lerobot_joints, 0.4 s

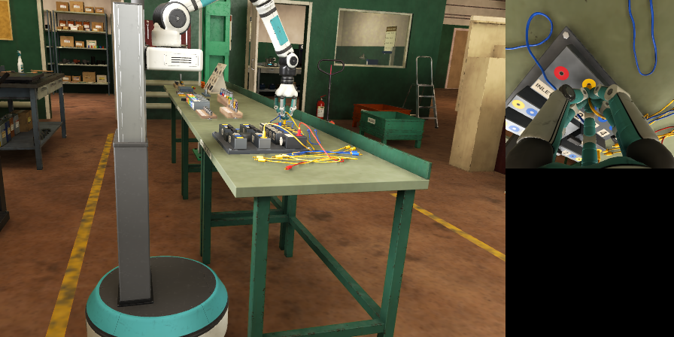R joints -16 52 96 0 32 112, 591 156 972, 0 0 -100, -11 -99 0, 4, tips 0 -10 146, 10 -3 145, 5 8 147, -6 8 148, -10 -3 146. Torso joints 893. Base. Camera -78 -1717 1259, 26 93 -26, 97 -26 4
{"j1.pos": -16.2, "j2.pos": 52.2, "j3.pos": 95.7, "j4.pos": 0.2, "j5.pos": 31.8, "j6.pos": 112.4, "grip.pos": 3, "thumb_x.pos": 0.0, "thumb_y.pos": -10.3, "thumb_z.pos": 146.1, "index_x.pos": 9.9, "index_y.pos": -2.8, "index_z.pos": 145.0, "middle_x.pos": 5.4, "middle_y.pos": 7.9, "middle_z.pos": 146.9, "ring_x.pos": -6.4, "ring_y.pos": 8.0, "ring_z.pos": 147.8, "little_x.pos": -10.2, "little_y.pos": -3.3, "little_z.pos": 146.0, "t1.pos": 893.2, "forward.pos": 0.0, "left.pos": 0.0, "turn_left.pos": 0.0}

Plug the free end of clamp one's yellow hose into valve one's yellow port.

{"j1.pos": -16.3, "j2.pos": 54.4, "j3.pos": 94.6, "j4.pos": 0.2, "j5.pos": 30.8, "j6.pos": 112.5, "grip.pos": 0, "thumb_x.pos": 0.0, "thumb_y.pos": -10.0, "thumb_z.pos": 146.8, "index_x.pos": 8.5, "index_y.pos": -2.6, "index_z.pos": 144.5, "middle_x.pos": 4.0, "middle_y.pos": 5.6, "middle_z.pos": 146.0, "ring_x.pos": -4.9, "ring_y.pos": 5.1, "ring_z.pos": 146.6, "little_x.pos": -9.1, "little_y.pos": -2.8, "little_z.pos": 144.8, "t1.pos": 892.9, "forward.pos": -0.1, "left.pos": 0.0, "turn_left.pos": 0.0}
